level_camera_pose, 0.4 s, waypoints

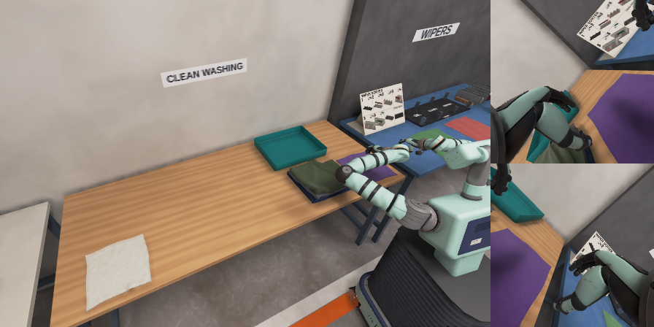R 892 886 1126, -9 96 28, -27 -30 92, 55, tips 12 6 105, 18 73 106, 3 73 106. L 693 885 1067, -10 95 29, 27 30 -91, 55, tips 12 -6 104, 18 -73 106, 3 -73 105. Base. Camera 1064, -1 65 76, 100 2 0
R723721532491596528473470592055t500500500i500500500m500500500 L673721517490595529527530409055t500500500i500500500m500500500 B500500500

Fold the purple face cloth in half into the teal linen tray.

R714736552497600505462494592058t500498500i500501500m500502500 L666736531498600505538506408058t500502500m500499500
